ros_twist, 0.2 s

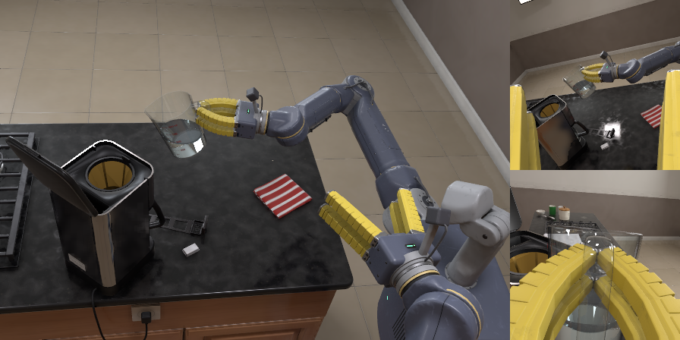R 598 -448 1385, 99 -10 1, -10 -99 -1, 0. L 320 51 1651, 29 -95 -7, -94 -27 -18, 110. Camera 589 623 2285, -11 -69 -71, -99 2 12

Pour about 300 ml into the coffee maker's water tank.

right_twist: {linear: {x: 0.027, y: 0.190, z: 0.113}, angular: {x: -0.01, y: 0.25, z: 0.11}}
right_gripper: {position: 0.000}
left_twist: {linear: {x: 0.000, y: 0.000, z: 0.000}, angular: {x: 0.00, y: 0.00, z: 0.00}}
left_gripper: {position: 0.110}
